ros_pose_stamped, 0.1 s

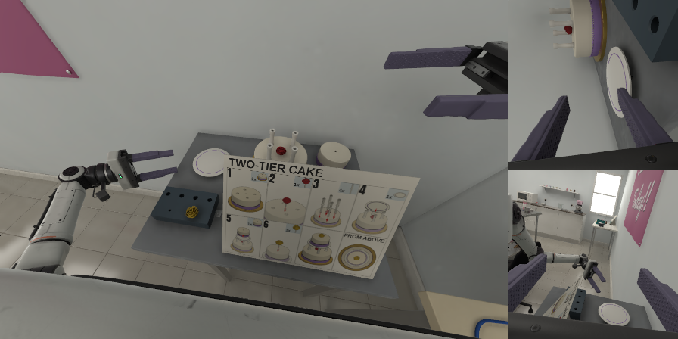R 440 -195 436, -5 100 -7, 100 6 4, 128. L 511 356 93, 53 -83 -18, -18 10 -98, 68. Base. Camera 146 10 548, 63 8 -77, 13 -99 0
right_pose: {position: {x: 0.4402, y: -0.1948, z: 0.4362}, orientation: {x: -0.491, y: -0.541, z: -0.480, w: 0.485}}
right_gripper: {position: 0.1280}
left_pose: {position: {x: 0.5108, y: 0.3560, z: 0.0934}, orientation: {x: -0.251, y: 0.726, z: -0.622, w: 0.151}}
left_gripper: {position: 0.0679}
base: {forward: 0.0000, left: 0.0000, turn_left: 0.000}

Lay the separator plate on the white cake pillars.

right_pose: {position: {x: 0.4403, y: -0.1948, z: 0.4361}, orientation: {x: -0.491, y: -0.541, z: -0.480, w: 0.485}}
left_pose: {position: {x: 0.5099, y: 0.3687, z: 0.0784}, orientation: {x: -0.229, y: 0.728, z: -0.619, w: 0.185}}
base: {forward: -0.0002, left: 0.0000, turn_left: 0.000}
